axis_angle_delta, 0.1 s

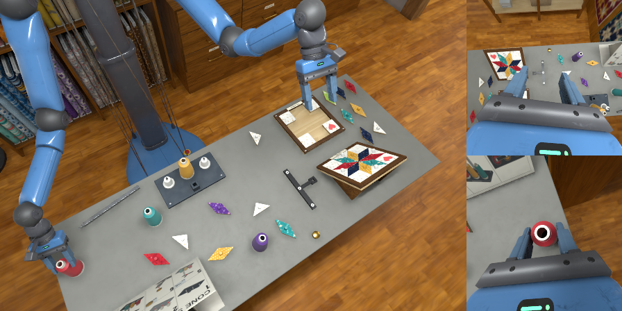R 628 -523 966, 59 -10 -80, -17 -99 0, 48. L 749 367 1374, 59 -6 -81, -24 -97 -10, 63. Base. Camera 1042 -123 2005, -39 27 -88, 54 84 1

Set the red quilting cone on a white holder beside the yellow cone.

right position: 0.0 0.1 0.2; gripper: 4.2
left position: 0.0 0.0 0.0
base: 0.0 0.0 0.0
